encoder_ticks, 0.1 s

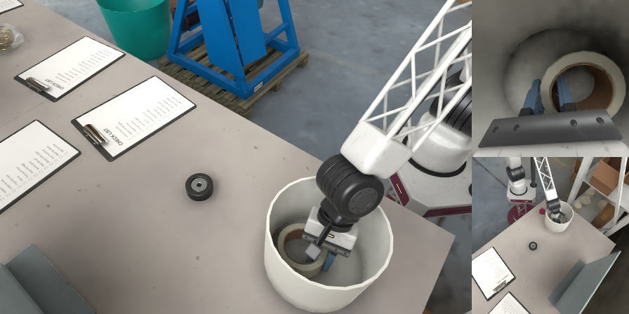R joints -34 -1 27 112 29 21 130, 588 422 36, 21 35 -91, 85 -52 0, 25. Camera 786 680 722, -6 -63 -78, -99 10 -1
1661,2042,2361,3328,2376,2284,3529,25

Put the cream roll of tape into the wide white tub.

1660,2042,2362,3328,2378,2281,3527,47
